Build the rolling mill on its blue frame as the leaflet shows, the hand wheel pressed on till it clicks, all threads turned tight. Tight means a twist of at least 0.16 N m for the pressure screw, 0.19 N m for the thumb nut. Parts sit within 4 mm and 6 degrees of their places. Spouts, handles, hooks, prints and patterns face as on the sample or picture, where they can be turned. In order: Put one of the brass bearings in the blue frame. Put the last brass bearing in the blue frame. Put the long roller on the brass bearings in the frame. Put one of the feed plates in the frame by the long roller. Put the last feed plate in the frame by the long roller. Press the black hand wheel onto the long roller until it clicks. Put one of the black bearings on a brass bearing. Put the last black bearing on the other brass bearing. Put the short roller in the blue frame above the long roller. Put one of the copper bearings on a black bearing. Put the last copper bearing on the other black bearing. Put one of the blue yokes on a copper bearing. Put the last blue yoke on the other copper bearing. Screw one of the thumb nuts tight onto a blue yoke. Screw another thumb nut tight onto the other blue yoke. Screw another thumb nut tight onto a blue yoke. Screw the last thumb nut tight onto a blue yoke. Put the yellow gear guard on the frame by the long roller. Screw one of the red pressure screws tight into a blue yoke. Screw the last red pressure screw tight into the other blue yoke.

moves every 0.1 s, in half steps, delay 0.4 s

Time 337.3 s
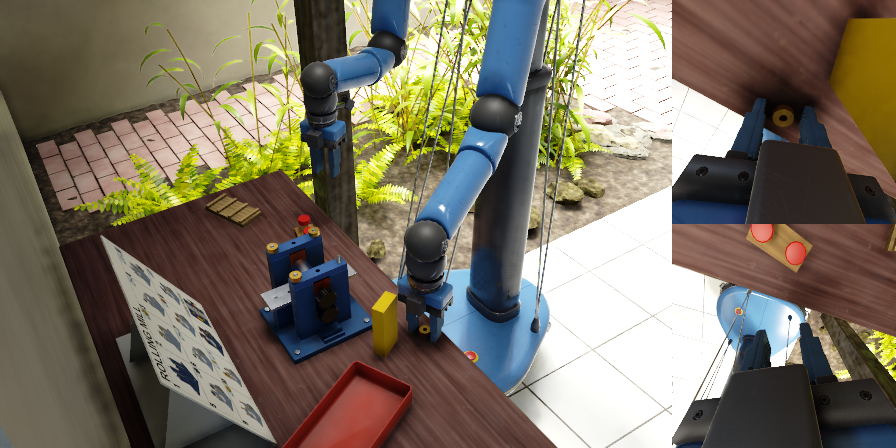C537 R481707578500600500415500552035e522661645 L528744481500600500419500558040e569659544

hold
L500500500500500500494
hold
L500500500500500500494
hold
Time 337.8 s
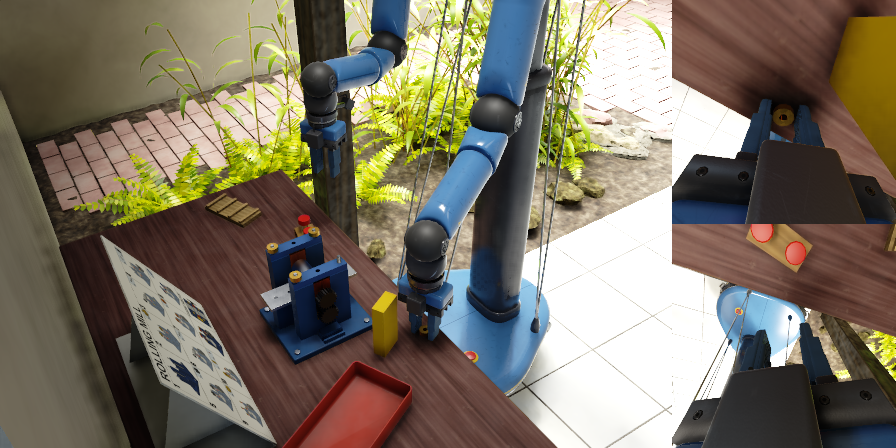C537 R481707578500600500415500552035e522661645 L528744481500600501419500558028e569659544

hold
hold
L500488500
L498474501498498501500
L488462508500490500500
L477450516500482500500
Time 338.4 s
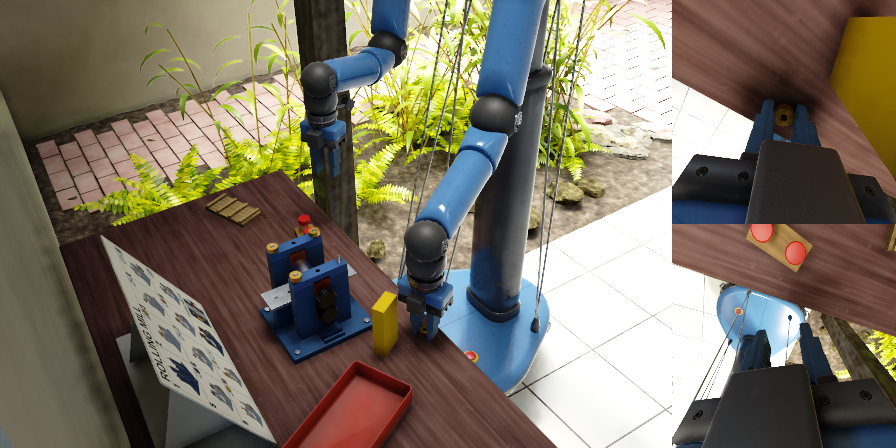C537 R481707578500600500415500552035e522661645 L528744481500600501419500558023e569659544

L467442522500474500500
L463440527500468500500
L458440528500466500500
L456440527502466499500
L457442526503466501500
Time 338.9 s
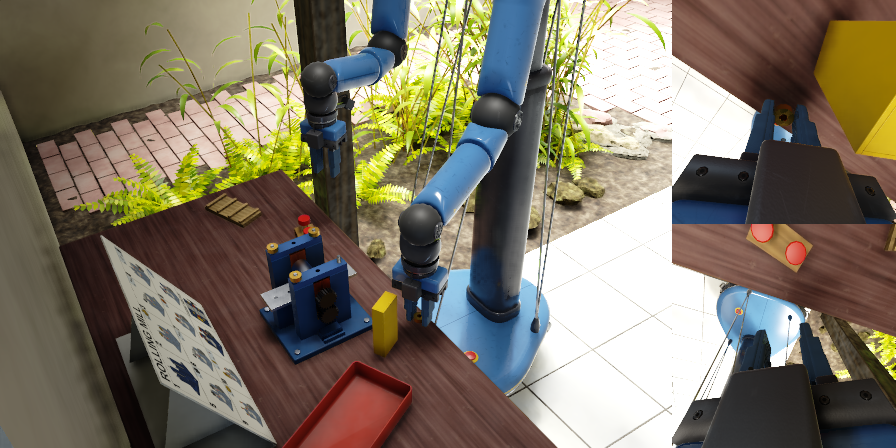C537 R481707578500600500415500552035e522661645 L524734484500600500413500550023e570660547

L457442526501466502500
L457442526500466500500
L456444524500466500500
L457448522500466500500
L455448516500466500500
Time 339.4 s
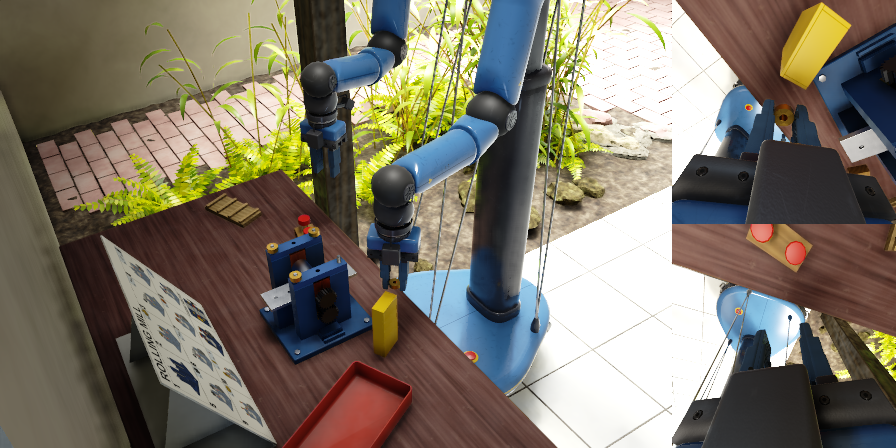C537 R481707578500600500415500552035e522661645 L513718491500600500402500519023e568660549

L452454508503466501500
L451458499503466501500
L449468488500466500500
L449478478500470500500
L461490481500478500500
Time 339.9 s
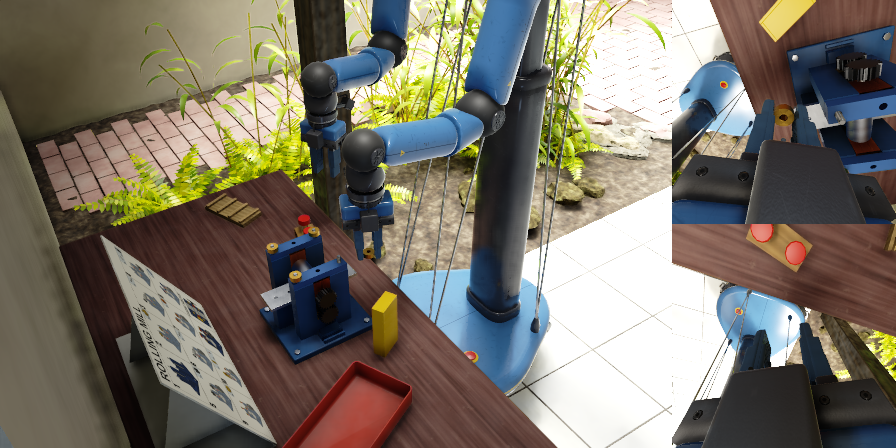C537 R481707578500600500415500552035e522661645 L501703497500600500401500487023e562658548

L477500487498486501500
L491502494
L499500498
L501500502500500500500
hold
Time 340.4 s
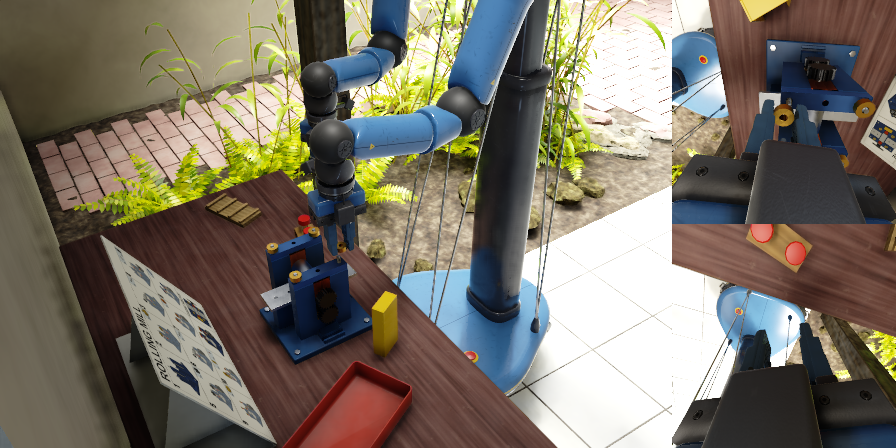C537 R481707578500600500415500552035e522661645 L488697493500600500408500461023e551653541

L500500500
L500506500
L500510500
L500514500
L500516500
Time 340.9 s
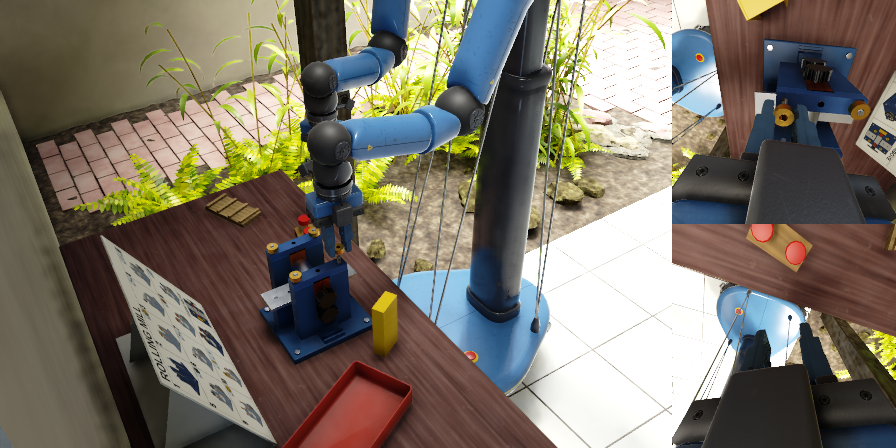C537 R481707578500600500415500552035e522661645 L488698493500600500408500460023e550653541

L501516502
L500512500
L500508500
hold
hold
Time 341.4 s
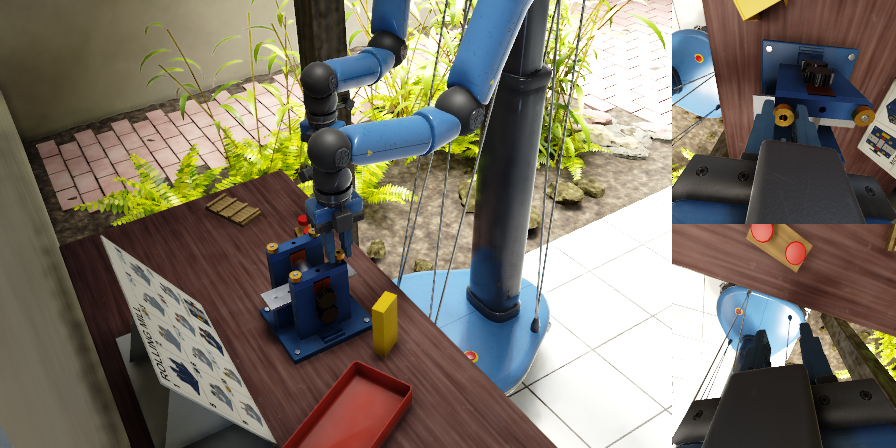C537 R481707578500600500415500552035e522661645 L488701493500600500408500460023e551653541

hold
L500502500500542500500
L500502500500584500500
L500502500500600500500
L500502500501602502500
L500502500501604502500
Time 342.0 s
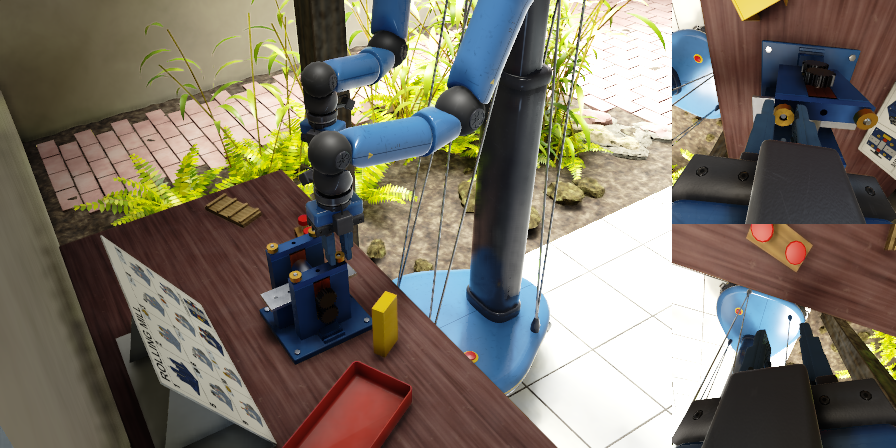C537 R481707578500600500415500552035e522661645 L488702493500600500408500460023e551653541

L500502500500604500500
L500502500500602500500
L500502500500602500500
L500502500500604500500
L500502500500604500500
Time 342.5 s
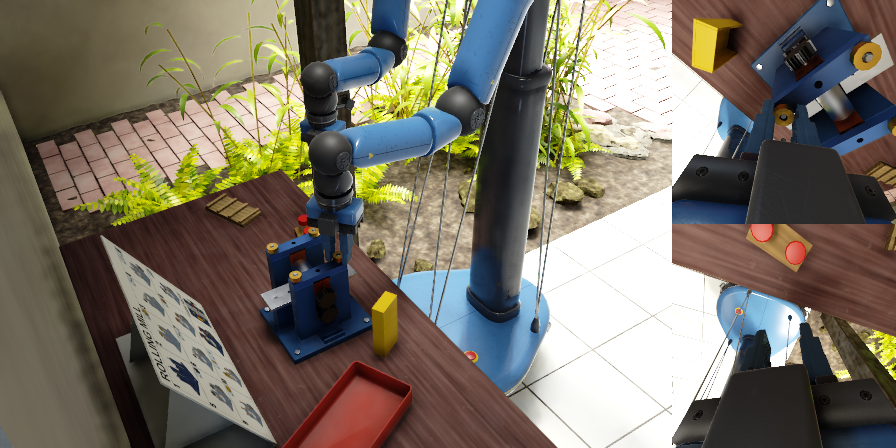C537 R481707578500600500415500552035e522661645 L488702493500600500411499546023e551653541

L500502500500602500500
L500502500501602502500
L500502500501602502500
L500502500500602500500
L500502500500604500500
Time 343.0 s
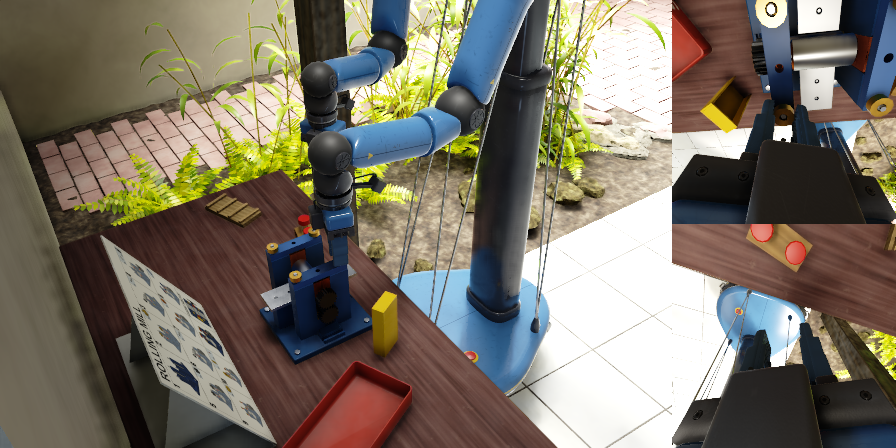C537 R481706578500600500415500552035e522661645 L488702493500600500487500599023e551653541

L500502500500604500500
L500502500500602500500
L500502500500602500500
L500502500500604500500
L500502500500598500510
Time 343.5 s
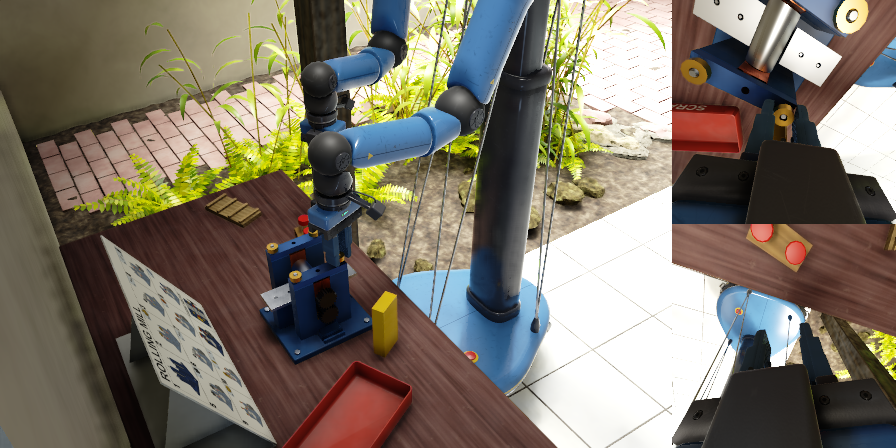C537 R481706578500600500415500552035e522661645 L488702493500600501574499568023e551653541

L500502500500568500507
L500502500500536500500
L500502500500510500500
L500502500500488500500
L500500500500446500500
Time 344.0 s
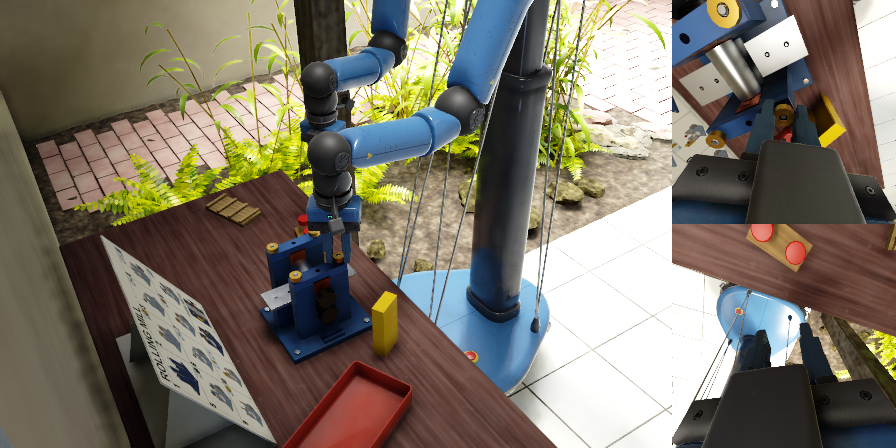C537 R481706578500600500415500552035e522661645 L488702493501600500598499480023e550653541

L501500502500410500500
L501498502500394500500
L500498500500390500500
L500498500500390500500
L500500500500390500500
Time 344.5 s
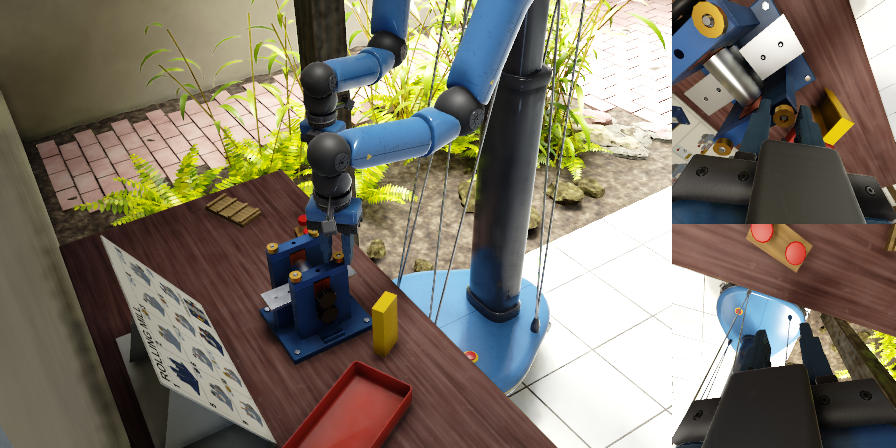C537 R481707578500600500415500552035e522661645 L488703493501600500599499483030e550653541

L500500500500390500500
L500498500500390500500
L500498500500392500500
L500500500502392499500
L500500500502390499500
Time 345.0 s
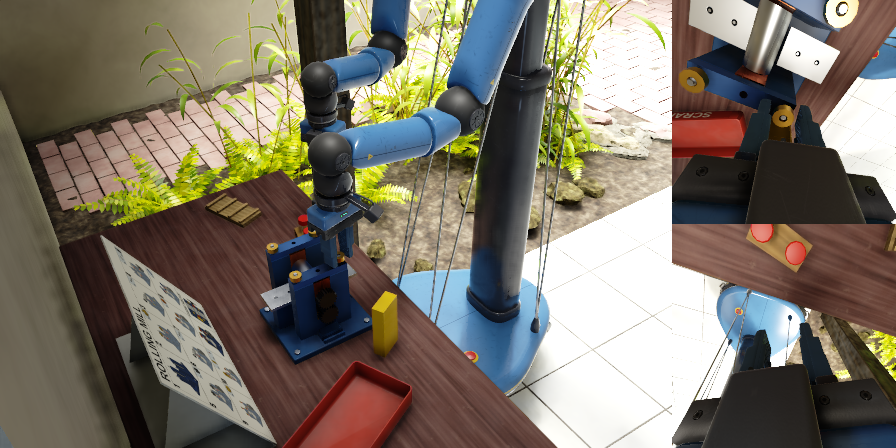C537 R481707578500600500415500552035e522661645 L488703493500600501566499575030e551653541

L500498500499390498500
L501500502499390498500
L501500502500390500500
L500498500500390500500
L500498500500390500500
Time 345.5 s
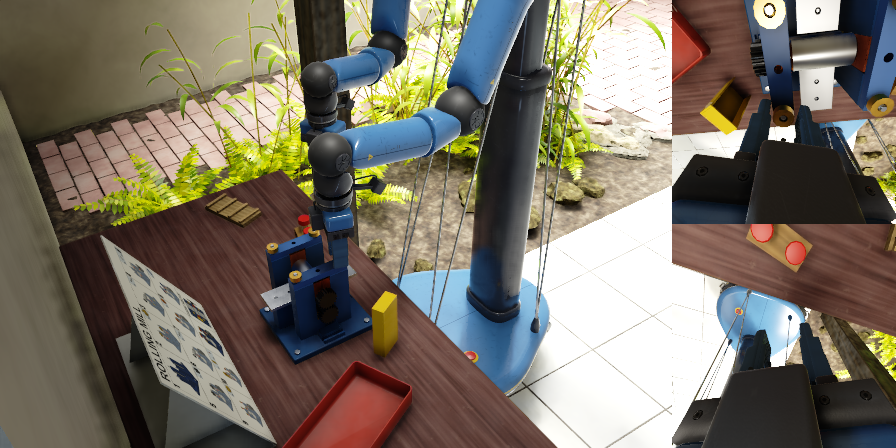C537 R481707578500600500415500552035e522661645 L488703493500600501468499595030e551653541

L500500500500390500500
L500500500500390500500
L500498500500390500500
L500498500500392500500
L501500502500390500500
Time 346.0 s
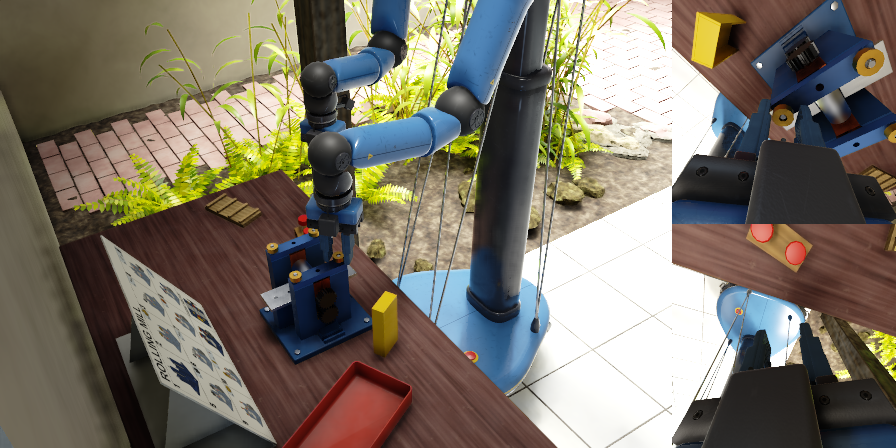C537 R481707578500600500415500552035e522661645 L488703493500600500402500520030e551653541

L501500502500390500500
L500500500499392498500
L500498500499390498500
L500498500500390500500
L500500500500398500494
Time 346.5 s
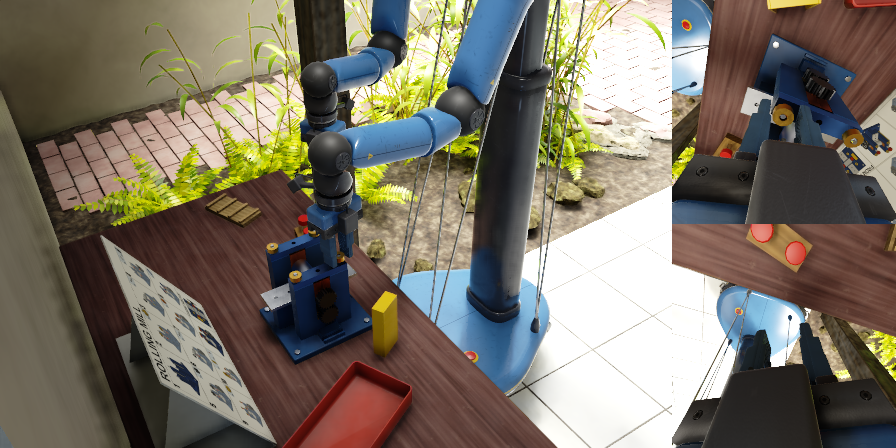C537 R481707578500600500415500552035e522661645 L488703493500600500433500425030e551653541

L502500499500434500500
L500498500500472500500
hold
L501500502500500500494
hold
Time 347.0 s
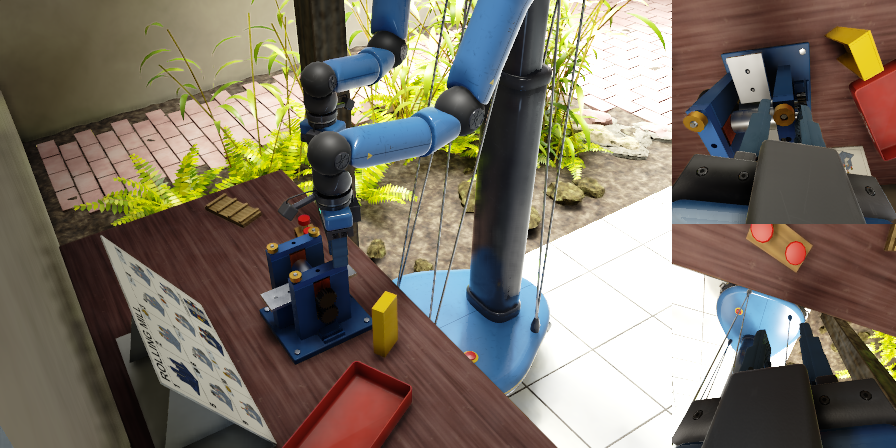C537 R481707578500600500415500552035e522661645 L488703493500600500528500404030e551653541

L501500502500500500494
hold
hold
L500500500500546500500
L500500500500594500500
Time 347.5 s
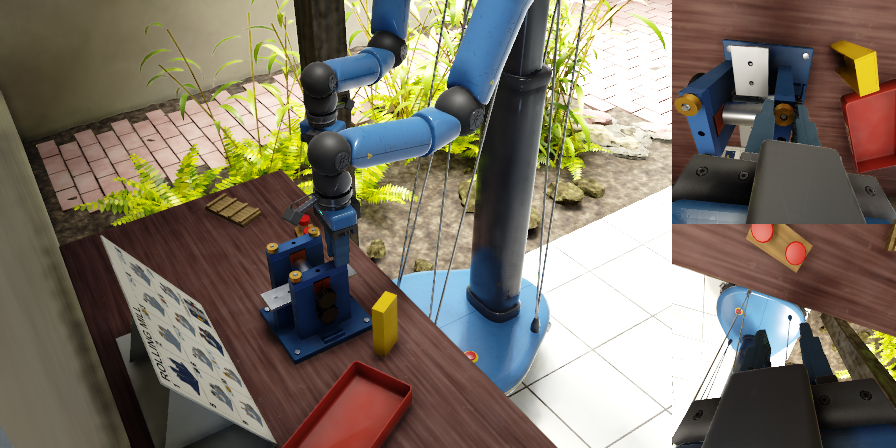C537 R481707578500600500415500552035e522661645 L488702493500600500540500408023e551653541

L500500500500610500500
L500500500500608500500
L500500500501608502500
L500500500501610502500
L500500500500610500500
L500500500500610500500
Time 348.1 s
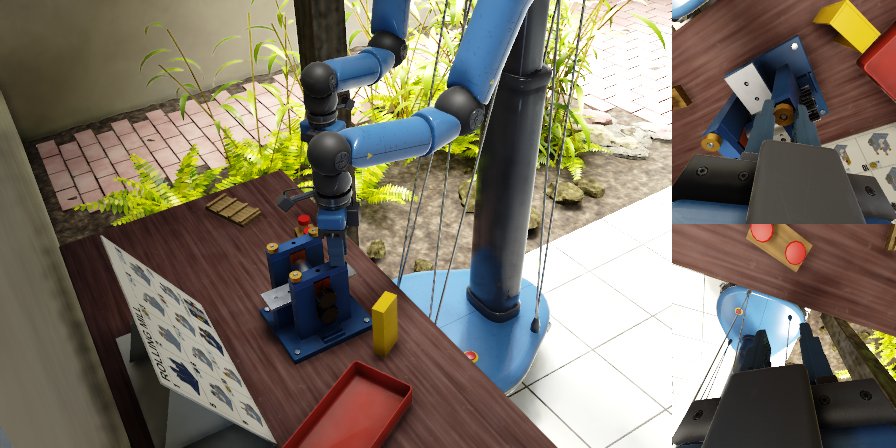C537 R481707578500600500415500552035e522661645 L488702493500600500476500403023e550653541

L500500500501610502500
L500500500501610502500
L500500500500610500500
L500500500500610500500
L500500500501610502500
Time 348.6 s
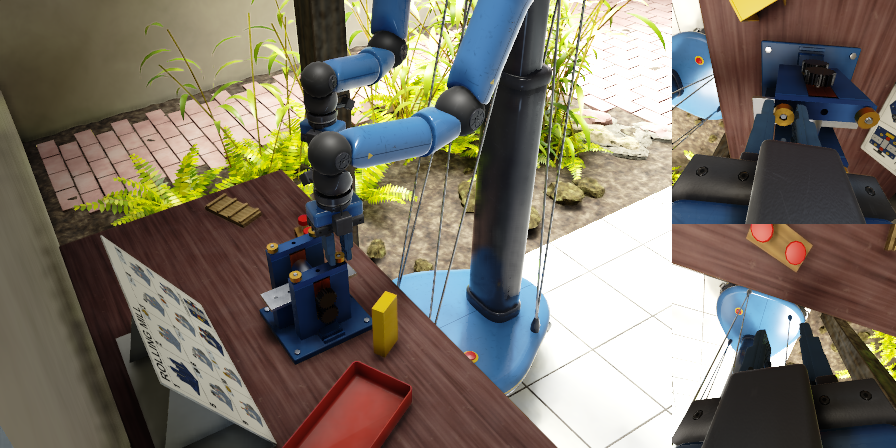C537 R481707578500600500415500552035e522661645 L488702493500600500404500472023e551653541

L500500500501610502500
L500500500500610500500
L498500501501610502500
L498500501501610502500
L498500501501610502500
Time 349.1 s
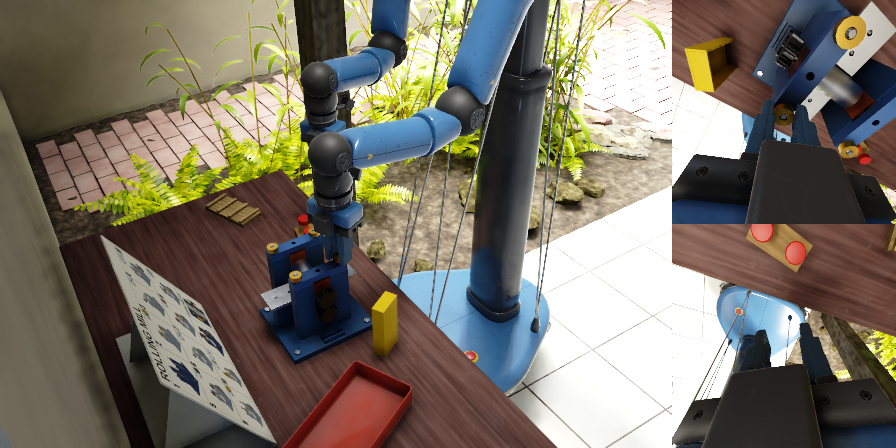C537 R481707578500600500415500552035e522661645 L488703493500600501427500569023e551653541

L498500501501610502500
L498500501501610502500
L500500500501610502500
L500500500501610502500
L498500501500610500500
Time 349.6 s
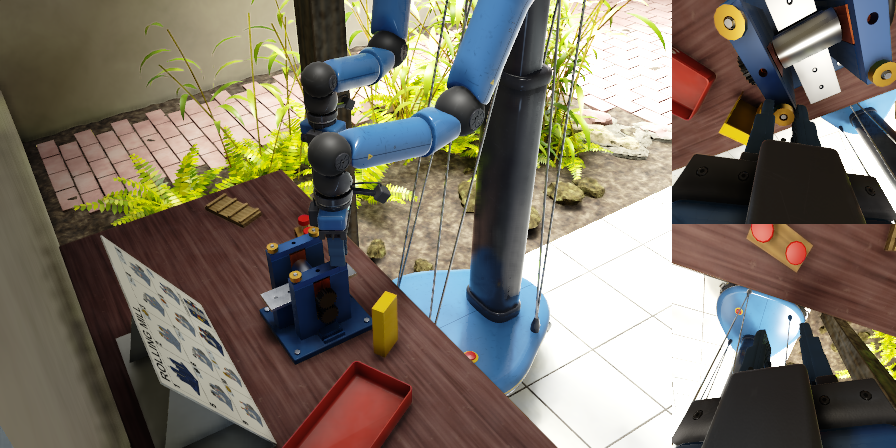C537 R481706578500600500415500552035e522661645 L488703493500600501523499597023e550653541

L498500501500610500500
L499500503501610502500
L501500502501604502510
L501500502500572500507
L501500502500536500500
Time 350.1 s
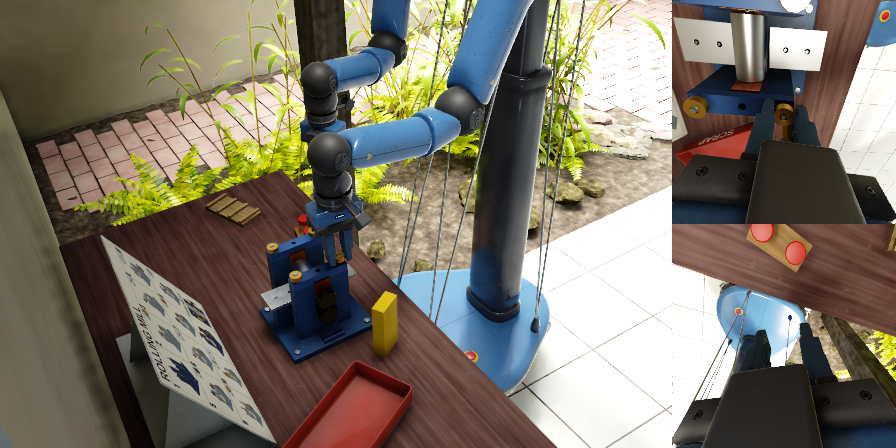C537 R481707578500600500415500552035e522661645 L488703493501600500596499530023e550653541

L500500500500508500500
L500500500500486500500
L500498500500446500500
L500498500500410500500
L500500500500394500500
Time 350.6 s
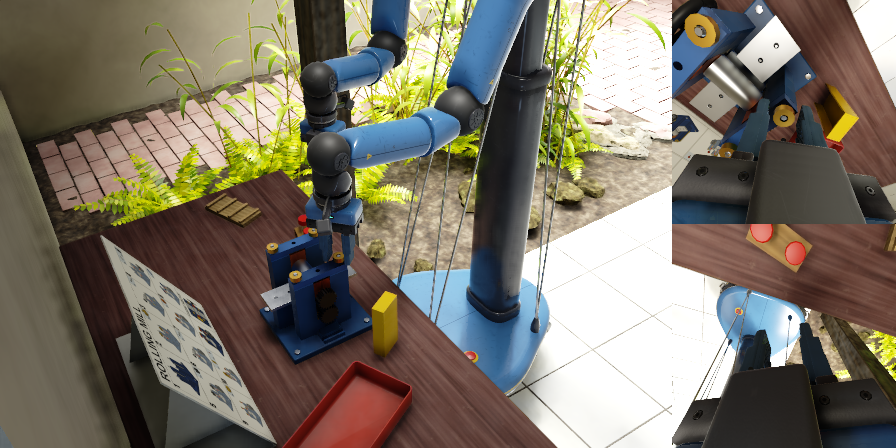C537 R481707578500600500415500552035e522661645 L488703493501600500593499464033e550653541

L500500500500390500500
L500500500500390500500
L500498500500390500500
L501498502500390500500
L501500502500390500500
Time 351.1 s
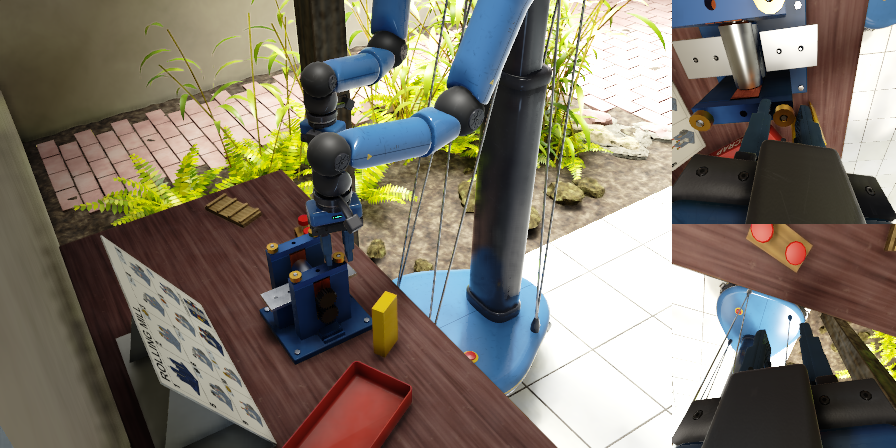C537 R481707578500600500415500552035e522661645 L488703493501600501595499532030e550653541

L500500500499390498500
L500500500499390498500
L500500500500390500500
L500500500500390500500
L500498500500390500500
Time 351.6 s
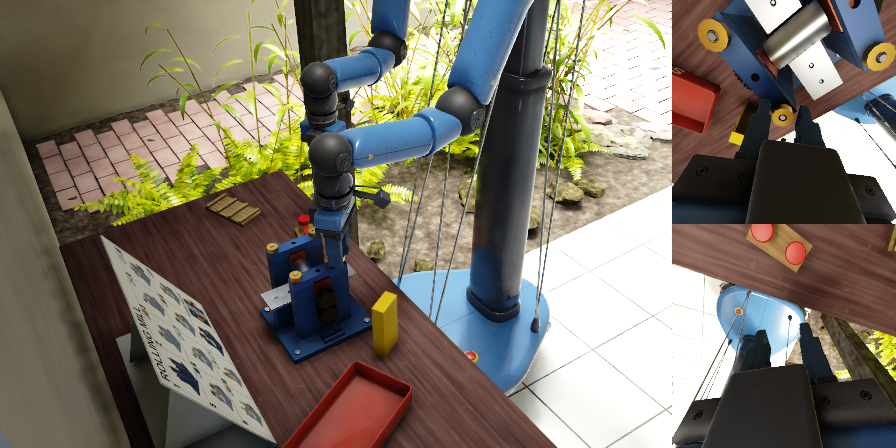C537 R481707578500600500415500552035e522661645 L488703493500600501520499598030e551653541

L500498500500392500500
L500500500500392500500
L500500500500390500500
L500498500500390500500
L500498500500390500500
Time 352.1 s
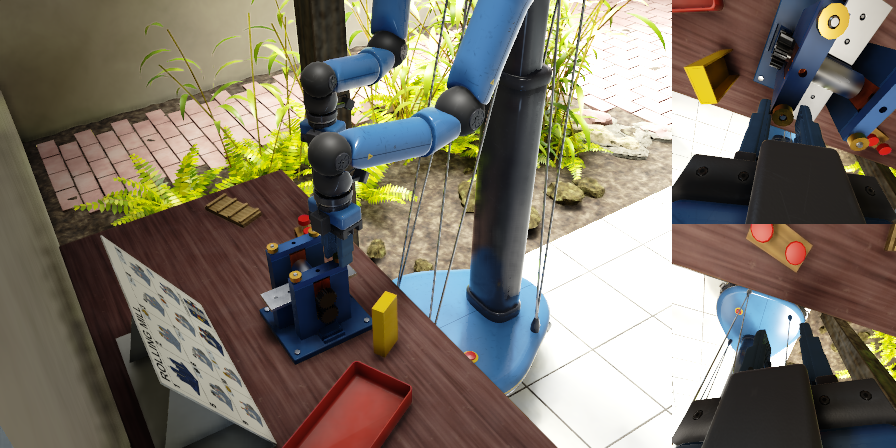C537 R481707578500600500415500552035e522661645 L488703493500600500425500566030e551653541

L500500500500390500500
L500500500500390500500
L500500500500390500500
L501500502500390500500
L501498502500390500500
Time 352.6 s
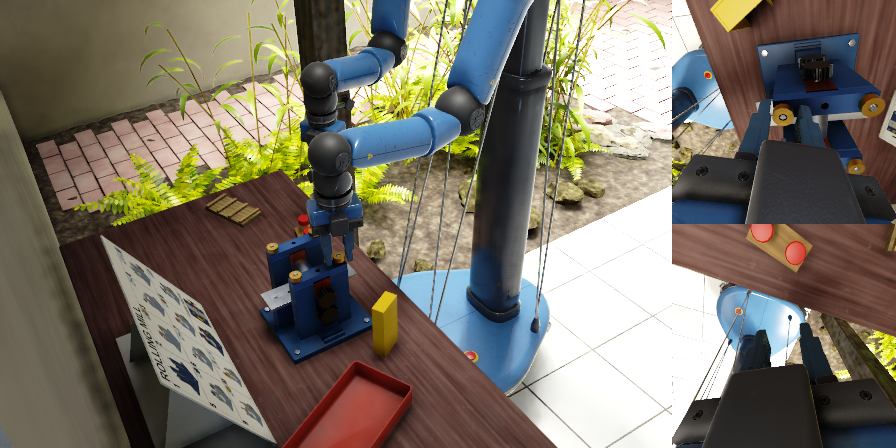C537 R481707578500600500415500552035e522661645 L488703493500600500405500469030e551653541

L500498500500392500500
L500500500499392498500
L502500499499398498494
L500500500500432500500
L500500500500472500500
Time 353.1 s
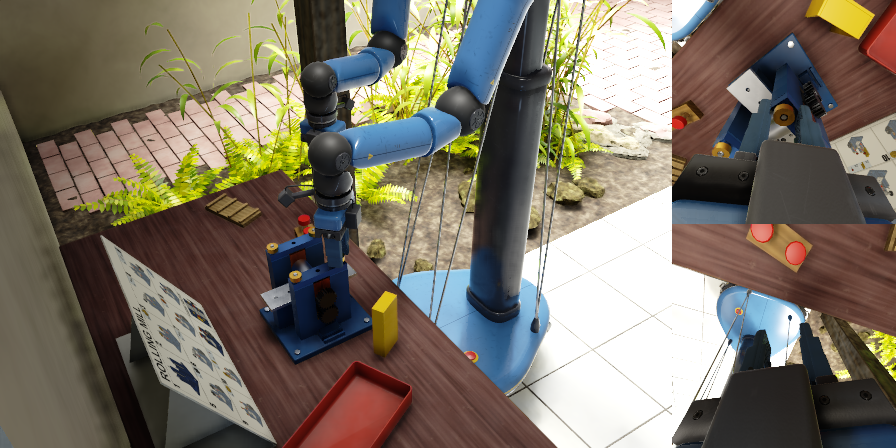C537 R481707578500600500415500552035e522661645 L488703493500600500479500402030e551653541

hold
L501498502500500500494
hold
L501498502500500500494
hold
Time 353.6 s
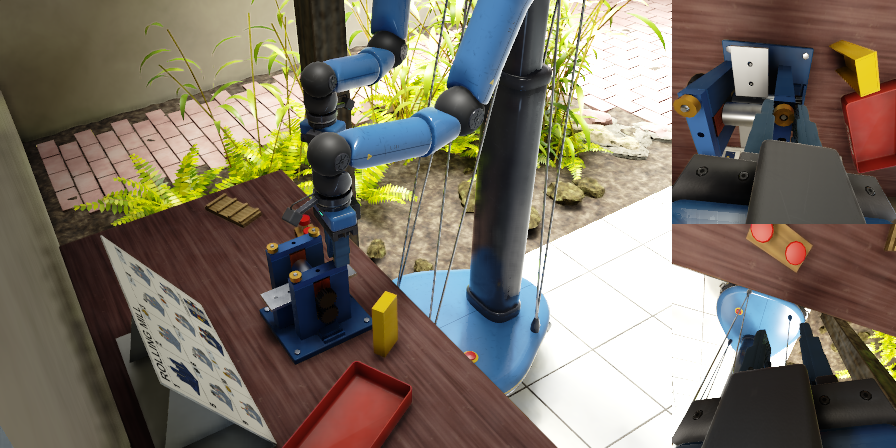C537 R481707578500600500415500552035e522661645 L488703493501600500540500408024e551653541

hold
L501498502500546500500
L501498502500592500500
L500498500501608502500
L500498500501610502500
L500498500500610500500
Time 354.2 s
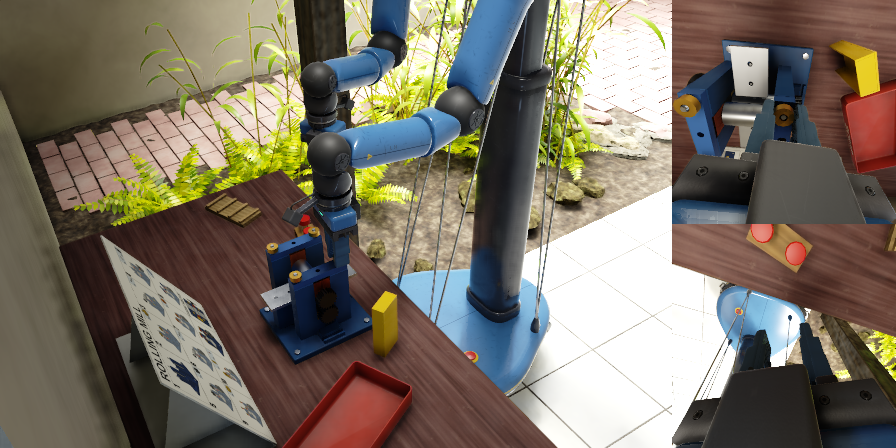C537 R481707578500600500415500552035e522661645 L488703493501600500536500407023e551653541

L500498500500610500500
L500498500501610502500
L500498500501610502500
L500498500500610500500
L500498500500610500500
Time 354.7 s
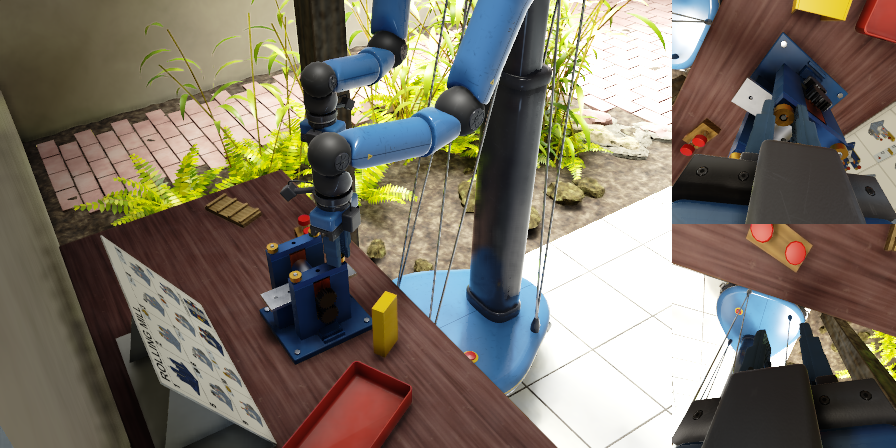C537 R481707578500600500415500552035e522661645 L488703493500600500439500421023e551653541

L500498500500610500500
L500498500500610500500
L500498500501610502500
L500498500501610502500
L500498500498610501500
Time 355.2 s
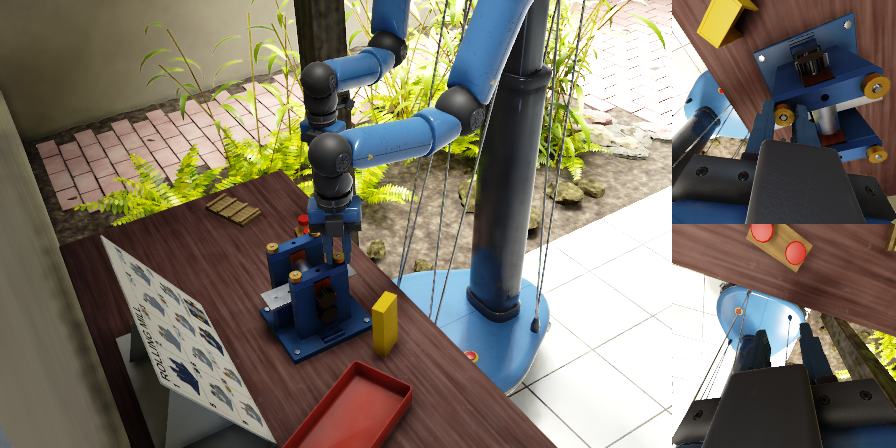C537 R481707578500600500415500552035e522661645 L488703493500600501401500513023e551653541

L500498500499610503500
L498498501501610502500
L498498501500608500500
L498498501500610500500
L498498501500610500500
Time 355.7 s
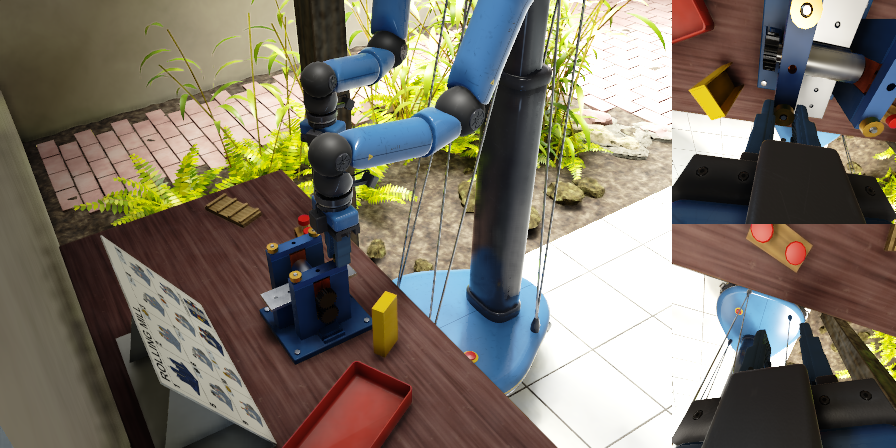C537 R481707578500600500415500552035e522661645 L488703493500600500462500592023e551653541

L498498501500610500500
L498498501501610502500
L498498501501610502500
L498498501500610500500
L499498503500610500500
